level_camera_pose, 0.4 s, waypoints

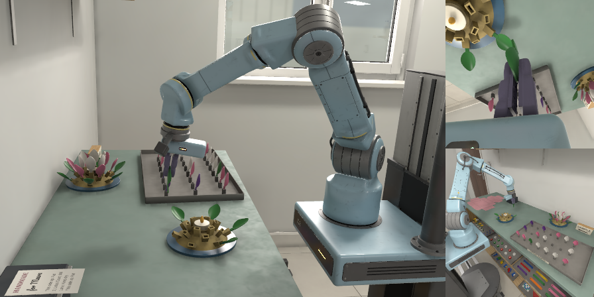R -117 341 1007, -15 99 6, -99 -15 -3, 3. Base. Camera 508, 1 27 96, 100 -4 0
R471585502485599506401485497003 B500500500

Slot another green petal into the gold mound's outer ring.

R473591487497595532407510464000
